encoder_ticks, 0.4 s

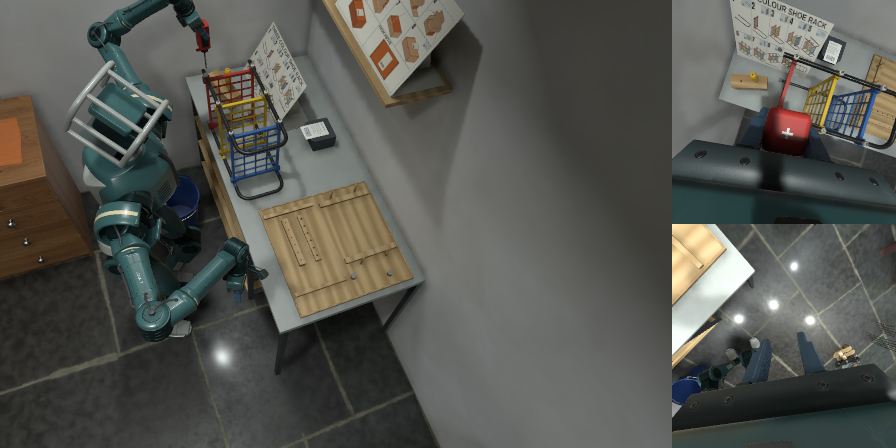R joints 116 70 -117 125 -95 94 -118, 367 -345 310, 3 -27 -96, -16 -95 26, 36. L joints 71 126 -36 107 106 -99 16, 216 575 549, 37 20 -91, 44 -90 -2, 42. Torso joints 444. Base. Camera 425 -958 1854, 15 49 -86, 99 -6 14
3371,2844,714,3469,969,3122,700,36,2856,3478,1643,3260,3252,922,2233,42,444,0,0,2048

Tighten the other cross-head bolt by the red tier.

3370,2844,714,3469,969,3121,699,36,2779,3380,1693,3208,3145,995,2238,32,444,0,0,2048
